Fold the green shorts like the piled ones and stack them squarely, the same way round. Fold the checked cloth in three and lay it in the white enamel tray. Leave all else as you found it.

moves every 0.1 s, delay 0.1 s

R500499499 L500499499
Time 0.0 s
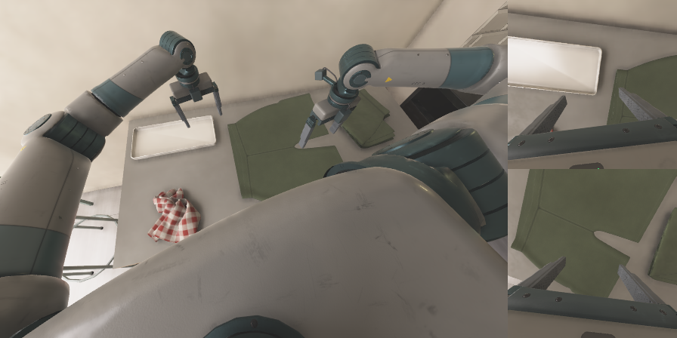C565 R560629343500600500589500546128e642553324 L450636371500600500589500546128e399576303 E472565

B499496498
B496486494
B493472489
B490460483
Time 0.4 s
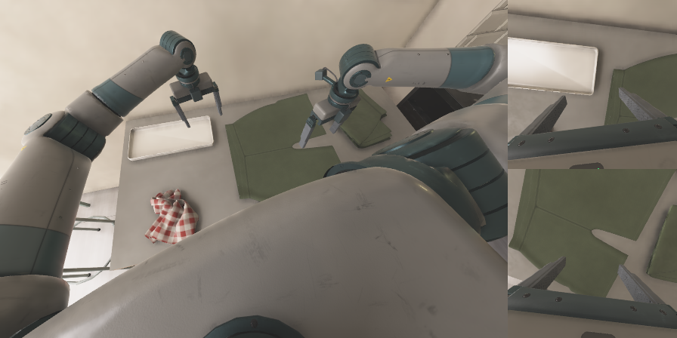C565 R561628343501600500589500546128e642553325 L451636371501600500589500546128e400576303 E472565

B487451479
B486447478
B486447478
R498498498 L497499498 B488452480
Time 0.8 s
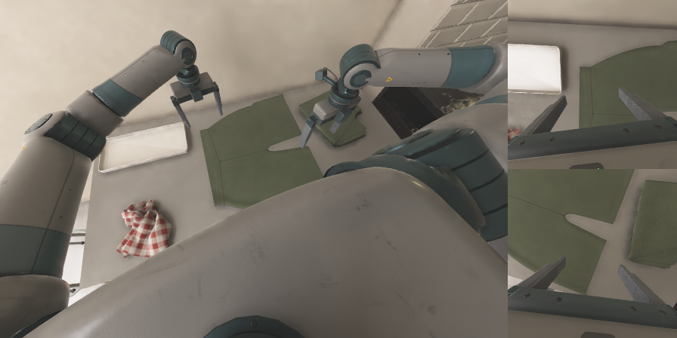C565 R560629343500600500589500546128e638553324 L451635371500600500589500546128e396576301 E472565

B490460483
B493472488
B496486493
hold
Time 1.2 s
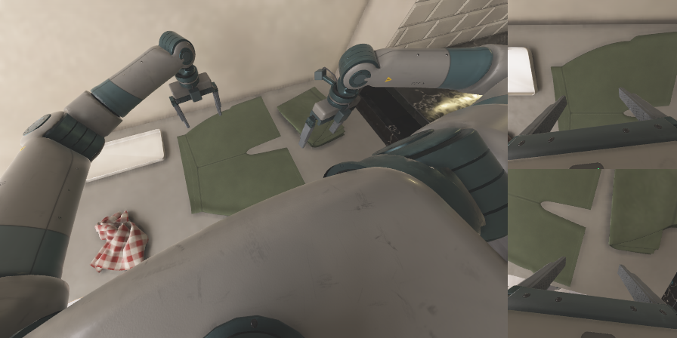C565 R559629342499600499589501546128e640554324 L449635370499600500589501546128e397576302 E472565

hold
hold
hold
hold
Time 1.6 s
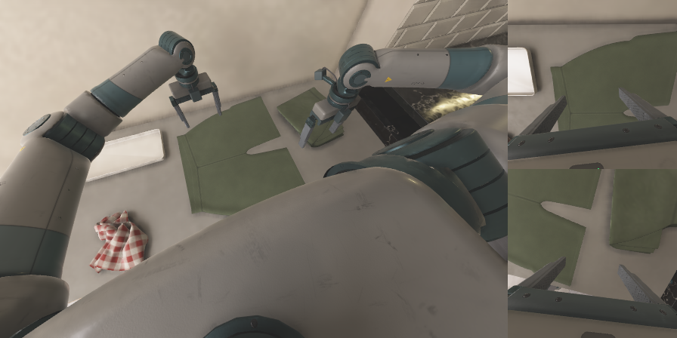C565 R560628343500600500589500546128e643554325 L450636371500600500589500546128e400576303 E472565

hold
hold
hold
hold
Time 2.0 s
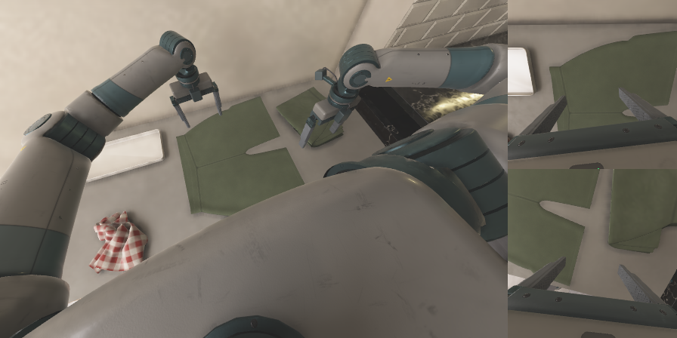C565 R560629343500600500589500546128e642553324 L450636371500600500589500546128e399576303 E472565

hold
hold
R495500507 L497500499
R488501516501501500493 L493501499500501500493
R480503529 L489503500
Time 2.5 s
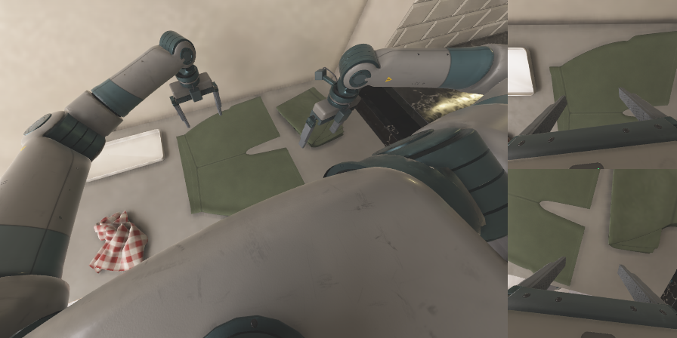C565 R559629343500600500589500546128e642554325 L450636371500600500589500546128e399576303 E472565

R475504538502501501489 L486504500500501500489
R471505543502501501500 L485505500500501500500
R470506545503501501495 L484505500500501500495
R469506544503502500500 L483505500500502500500
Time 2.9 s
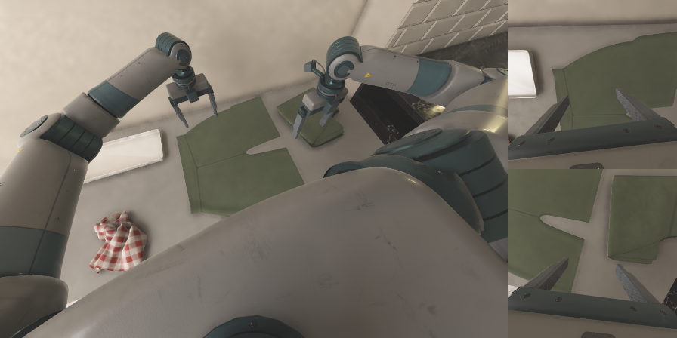C565 R552630355499600501589501545116e634572330 L446637371500600500589500545115e397576302 E472565

R470506545503502500495e462526528 L483505500501502500495
R470506545503502501500e463514528 L484505500
R470507546503501501494e467505527 L484506500500502500494
R470507546503502501500e466507525 L484506500
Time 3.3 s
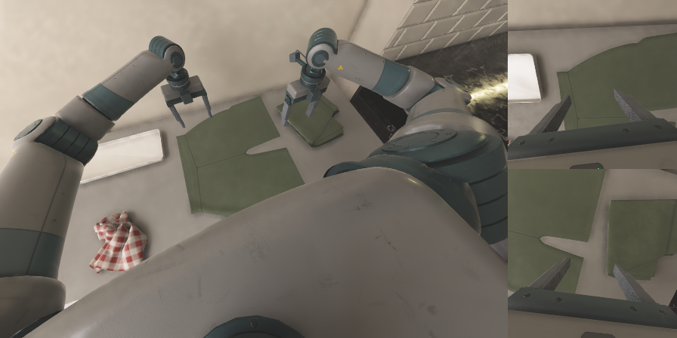C565 R542633370498600503590500543106e621583339 L441639372500600500590500544105e395577300 E472565

R471508546503502501493 L483507500500502500493
R471509546504502501500 L483507500
R470509545504502501493 L483508500501502500493
R470510545504502501500 L484509500500502500500
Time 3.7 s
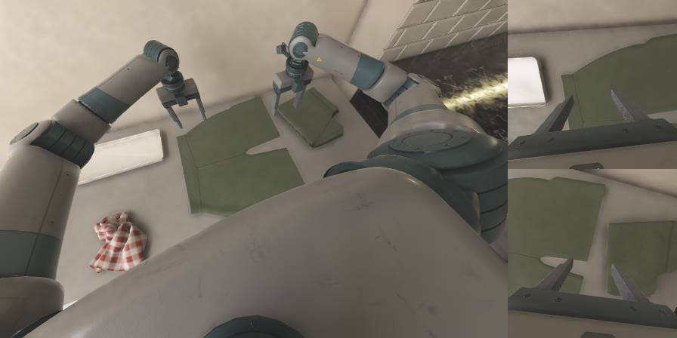C565 R533636385497600505591500542093e610586347 L436642372500600500591500542092e393578298 E472565

R471511545504502501491 L483510500500502500491
R471513545504502502500 L483511500500502500500
R472515545505503502494 L483512500501503500494
R473517544 L484514499
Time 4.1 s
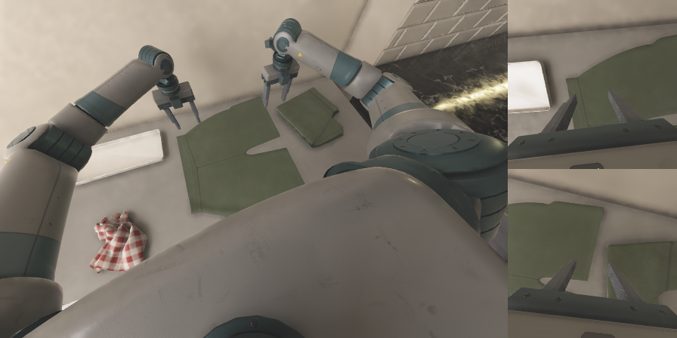C565 R523640401496600508592500540077e597589353 L430645372500600500592500540076e391579297 E472565

R473519544504502501495e459510512 L484515499500502500495
R474521543503502501500e457510511 L483517499500502500500
R474523542503502501493 L483518500500502500493
R475526541504502501500 L484520499500502500500
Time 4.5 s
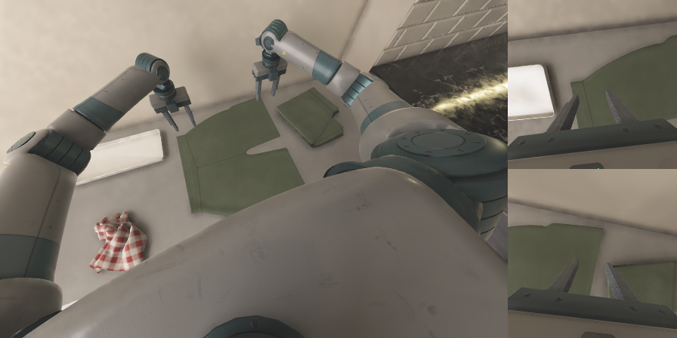C565 R514646416495599511593500537066e584592357 L425651373500600500593500537065e390581295 E472565

R477528539504502501494 L485522499500502500494
R481529532504502501500 L487523499501502500500
R486528526504503501500 L489521499501502500500
R491524517 L492517499
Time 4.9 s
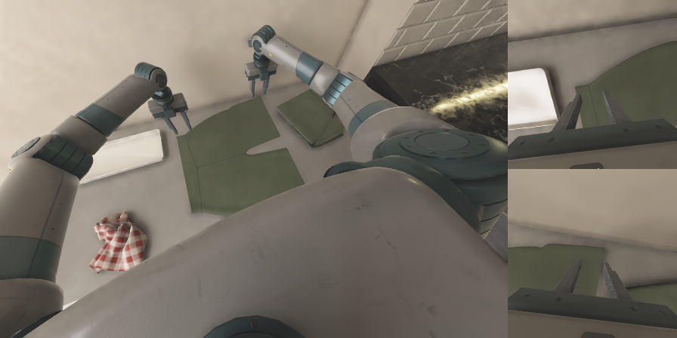C565 R506655429495599513594500535053e571594360 L420658373500600500594500535052e389584293 E472565

R496519510 L495513498500501500500
R498511504 L498508498
R499505501501501500497 L500504499500501500497
R500501500501500500500
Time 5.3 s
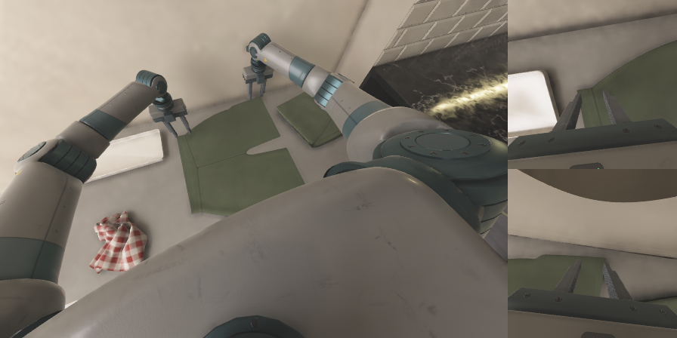C565 R504663433494599516594500534053e566595360 L418663373500600500594500534052e390586292 E472565

hold
R500499499
hold
hold
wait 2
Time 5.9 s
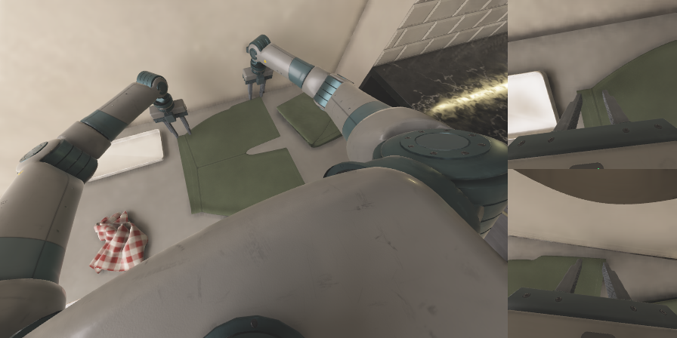C565 R503663434494598516594500534050e566595360 L418664373500600500594500533049e390586292 E472565

L499498498
R500497498
L499497497
R500497498
L500498498
hold
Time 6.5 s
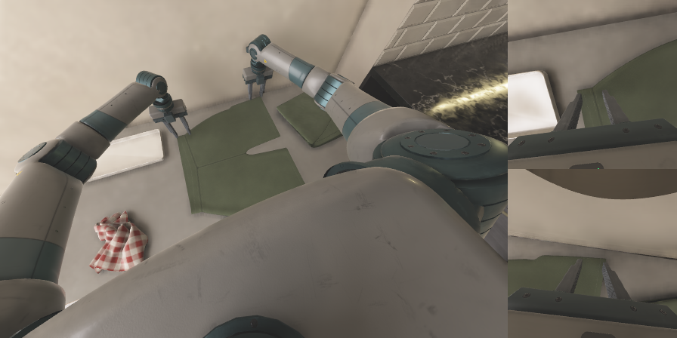C565 R503663434494598516594500533050e566595360 L418663372500600500594500533049e390586292 E472565

hold
R499499498 L500500499
R499501498 L500502499
R499504499 L500505499
R500505499 L500506499
R500506499 L500506499
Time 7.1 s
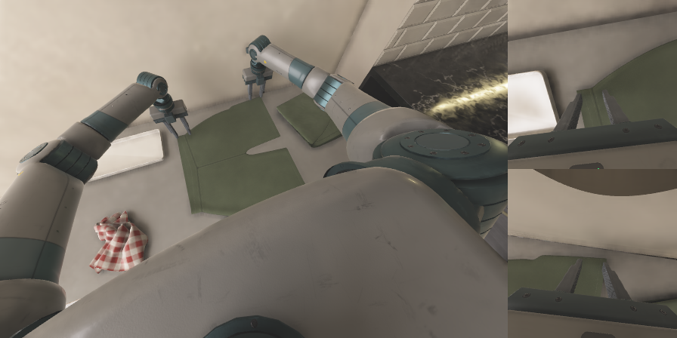C565 R503664434494599516594500534050e566595360 L418665373500600500594500533049e390587292 E472565

R500505499 L500505499
R499505499 L500505499
R499505499 L500506499
R499506499 L500506499
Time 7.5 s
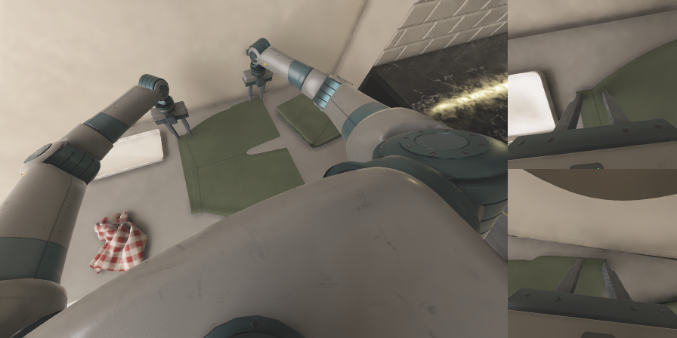C565 R503666434494598516594500534050e565596360 L418667373500600500594500533049e391588292 E472565

R499506499 L500506499
R500505499 L500506499e504500503
R500505499 L500506499
R500505499 L500506499
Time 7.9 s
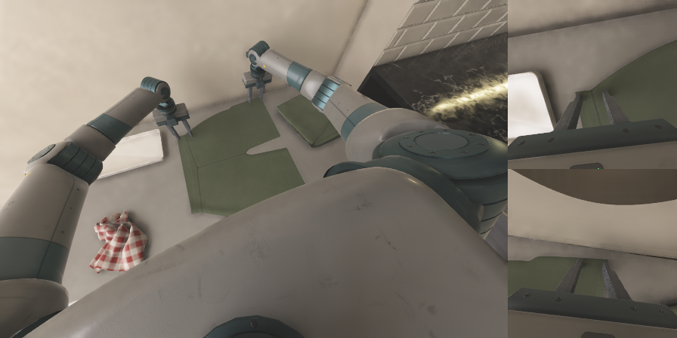C565 R503668434494599516594500534050e565597360 L418669373500600500594500533050e392589292 E472565

R500498499 L500499499
hold
hold
hold
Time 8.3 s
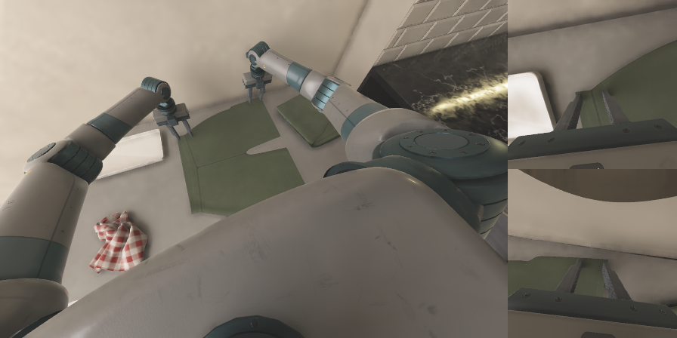C565 R503669434494598516594500534050e564597360 L418669373500600500594500533050e392588293 E472565

L500499498
hold
hold
R500500499 L499500498
R500501499 L499501498
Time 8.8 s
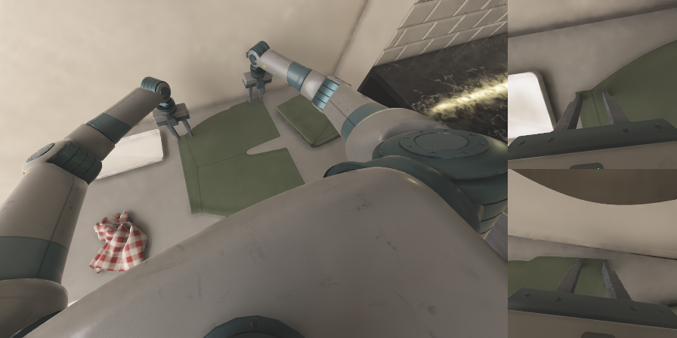C565 R503668434494598516594500534050e565597360 L418669373500600500594500533050e391588293 E472565

R499502499
R499502499 L500502499
hold
R500502499
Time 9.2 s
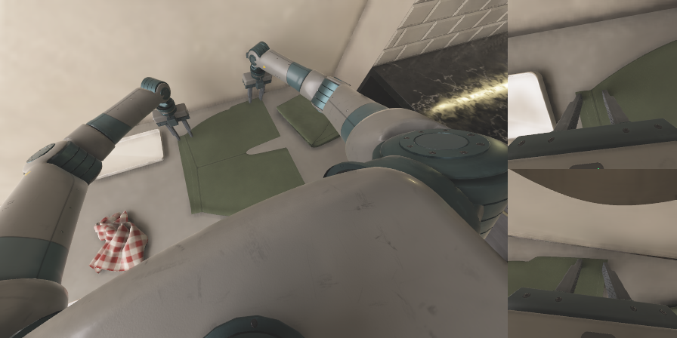C565 R503669434494598516594500533050e564597360 L418669373500600500594500533050e391588293 E472565

hold
R500502499500501500495 L500502499500500500494
R499502499
R498502499500500500494 L501502499500500500490
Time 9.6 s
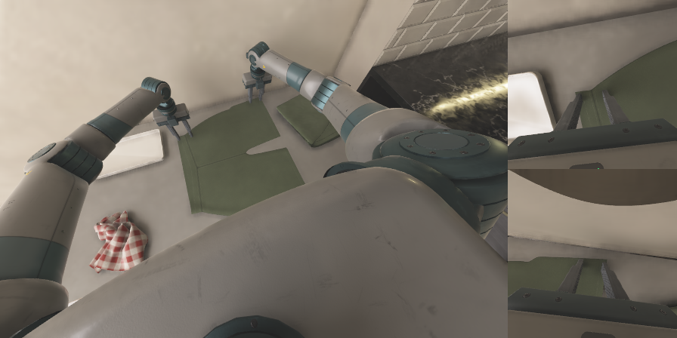C565 R503669434495598516594500533045e564597360 L418669373500600500594500533044e392588293 E472565

R497502498 L503502499
R496502498500500501495 L504502500500500500494
R496502498 L504502500
R496502497500500500494 L504502500500500500494
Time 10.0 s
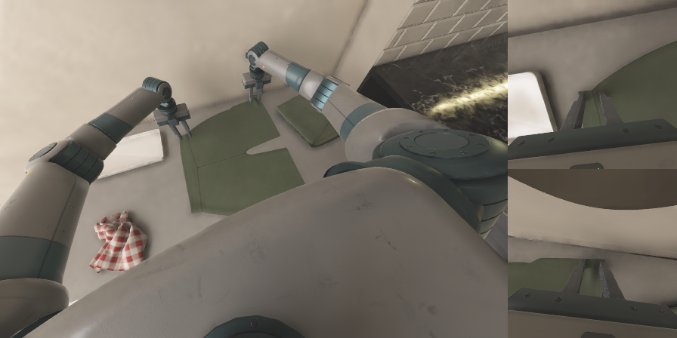C565 R502669434494598516594500533035e563597360 L418669373499600500594501533034e392588294 E472565

R496502497500500500500 L504502500
R496502497500500500495 L504502500501500499495
R496502497 L504502500
R496502497500500500495 L504502500500500499494
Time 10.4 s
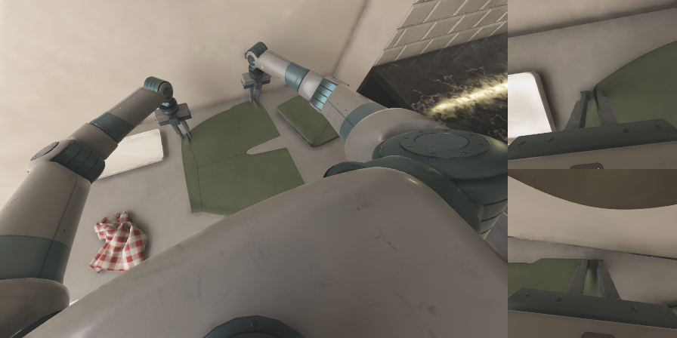C565 R501669434495598517594500533024e563597360 L419669374499600500594501533024e393588294 E472565

R495502497 L505502500
R495502497500500501494 L505502500500500500495
R495502497 L505502500
R496502497500500501496 L504502500500500500494
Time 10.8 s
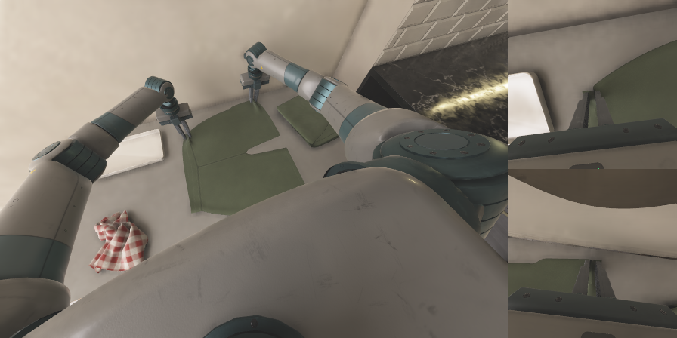C565 R500669433495598517595500533014e562597360 L420669374500600500594500533015e394588294 E472565

R495502497 L504502500
R495502497500499500495 L503503500500500499496
R495502497 L504502500
R495502497500500500495 L503502500
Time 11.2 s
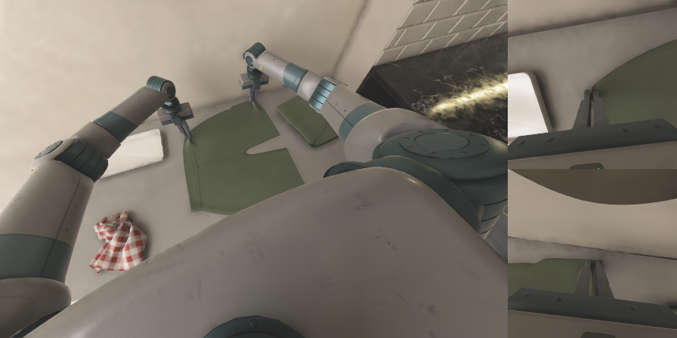C565 R499669433494598517594500533010e562597360 L421669374500600500594500533007e394588295 E472565

R495502497500500500495 L504502501
R495502497 L504502500
hold
hold
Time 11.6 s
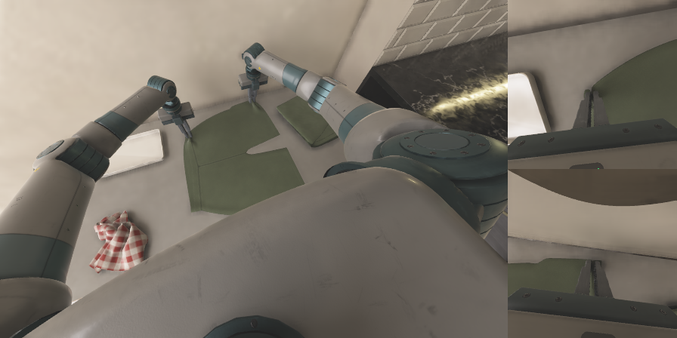C565 R498669433495598517594499533009e561597360 L422669375500600500594500533007e395588295 E472565

hold
hold
L501503499
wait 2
R499495496 L502498498501500500500
R499486493500500501500 L503492497502500500500
R501475489 L504485494503500501500
R503464485 L505478491503500501500
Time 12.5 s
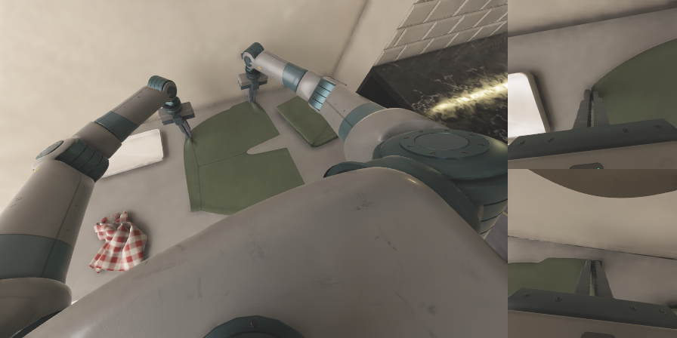C565 R498667431494598517594500533009e564597360 L423668374500600501594500533006e394588294 E472565

R505459482501500501500 L505475489503500501500
R506458480501500501500 L504474488504500501500
R507460479501500501500 L503475487504500501500
R507461478501500501500e518493500 L504476487504500501500
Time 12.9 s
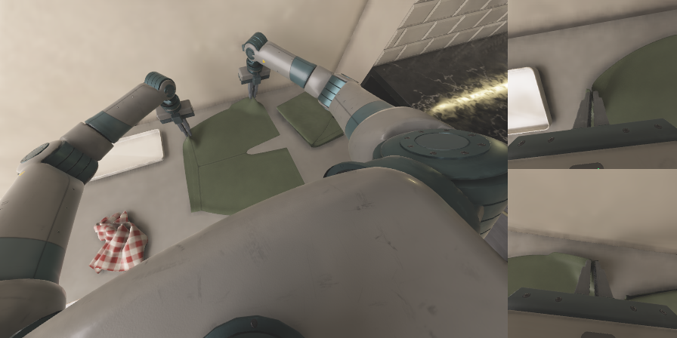C565 R499656427493598519594500533009e570594360 L425661371498600504594500533006e389587292 E472565

R507462477e517494499 L504477486503500501500
R508463476501500500500 L505477485503500501500
R508463475501500500500 L505478484503500501500
R509463475502500500500 L505478483504500501500
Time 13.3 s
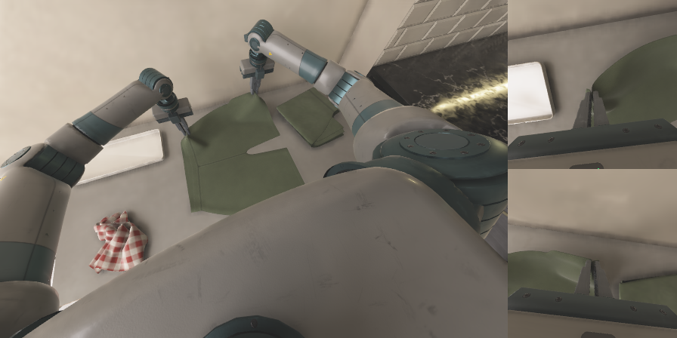C565 R502643420492598520594501533009e577592360 L426654367497600509594500533006e384585288 E472565

R509464474 L505478483504500501500e487492493
R510464473502500501500 L505478483504500501500
R509465472502500501500 L506479483503500501500
R510467471502500501500 L505480482503500501500
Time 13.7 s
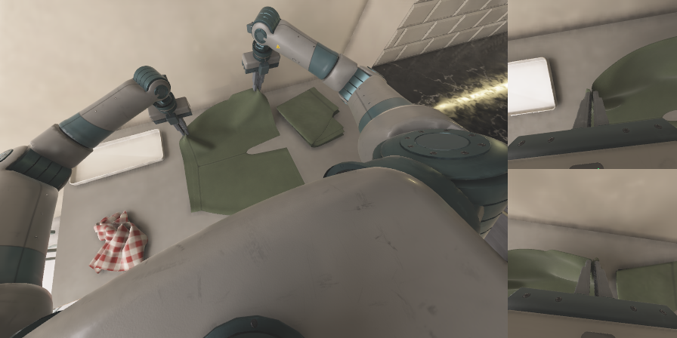C565 R505630410491597523594501533009e586587359 L428646362495599514594500533006e378582285 E472565

R510468470502500501500e517484500 L506481481504500501500
R510468469502500501500e519479501 L505481480504500501500
R510469468502500501500e521471502 L506481480504500501500
R510470467502500501500e520473501 L506482480504500502500
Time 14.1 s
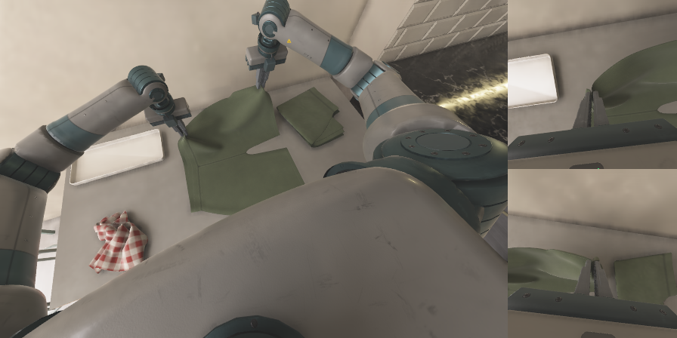C565 R508621402490596526594501533009e591584359 L430640356494598518594500533006e375581283 E472565

R511472467502500501500e519474500 L507483479504500502500
R512473466502500501500e519473499 L507484478504500502500
R512474465502500501500e518476498 L507484478504500501500
R512475463502500501500e516480497 L507484478505500501500
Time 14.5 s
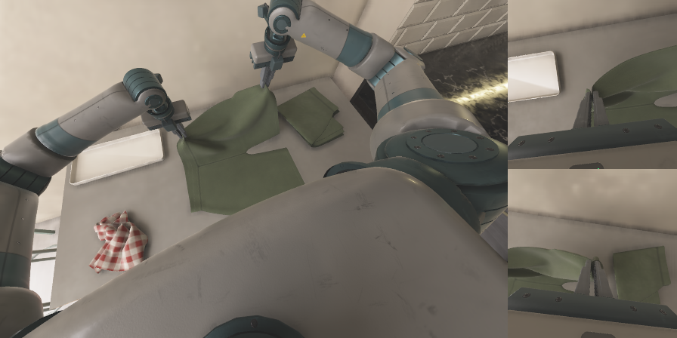C565 R512611392489595529594501533009e598574359 L432635350492597523594500533006e373580281 E472565

R512476463503500501500e516477497 L506485478505500502500
R512478464503500500500e514477498 L507487478505500502500
R511481467502500500500 L506489479504500502500
R510484471502500501500 L506491482503500501500
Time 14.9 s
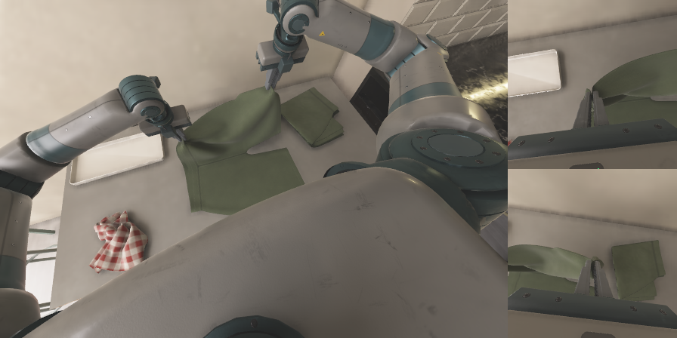C565 R516604380488594533594501533009e605567358 L435630343490595529594500533006e371580279 E472565

R507488477 L504493486502500501500
R505492483 L503495489
R503495489 L502497493501500500500
hold
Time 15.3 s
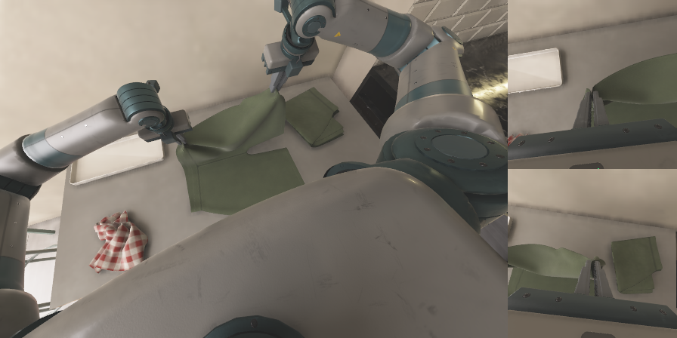C565 R519600372487593535594501533009e607563357 L436628338489594532594500533006e370580279 E472565

R500498497
hold
hold
hold
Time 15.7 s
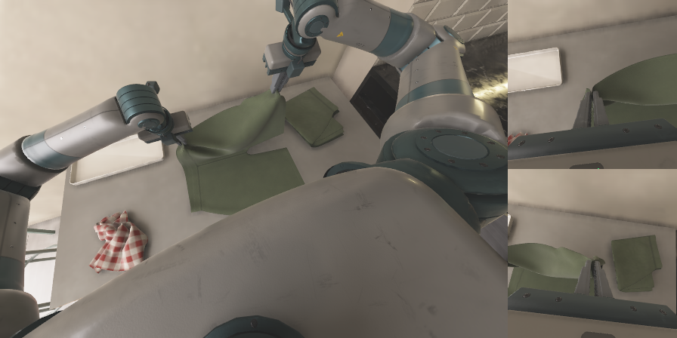C565 R519599371487593534594501533009e608563357 L437627338489594532594500533006e370580278 E472565

hold
hold
hold
hold
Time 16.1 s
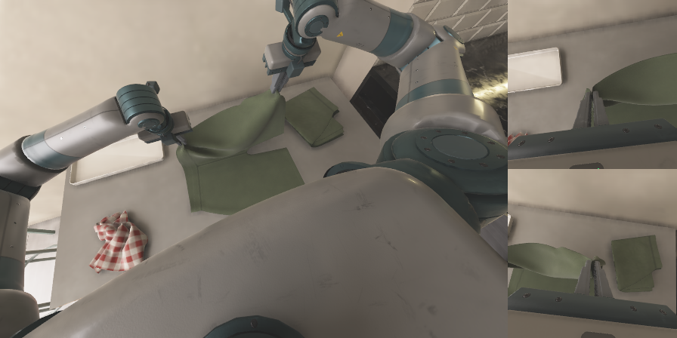C565 R519599371487593534594501533009e608563357 L437627338489594532594500533006e370580278 E472565

hold
hold
hold
hold
